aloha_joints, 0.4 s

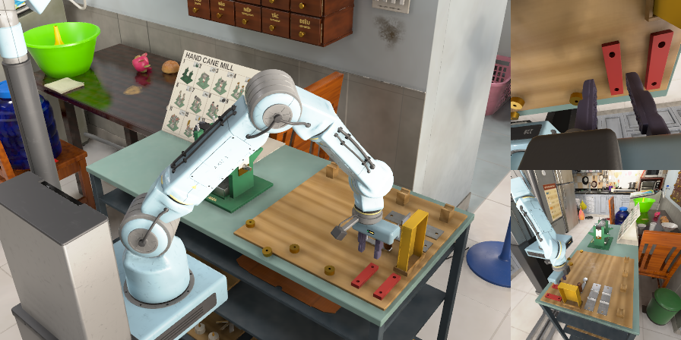R joints 56 38 18 107 -31 46 -38, 422 -338 72, -2 0 -100, 0 -100 0, 31. Torso joints 544. Base. Camera -562 -864 955, 64 57 -52, 65 -76 -3
[0.974, 0.655, 0.319, 1.861, -0.534, 0.799, -0.671, 0.43, 0.544, 0.000, 0.000, 0.000]

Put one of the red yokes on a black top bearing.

[0.992, 0.685, 0.315, 1.851, -0.530, 0.765, -0.680, 0.43, 0.544, 0.000, 0.000, 0.000]
